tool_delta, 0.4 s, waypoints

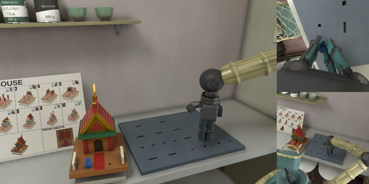R 261 463 705, 0 100 1, 20 -1 98, 18. Camera 535, -1 36 93, 100 2 0

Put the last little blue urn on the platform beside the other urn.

R555452449500500491482
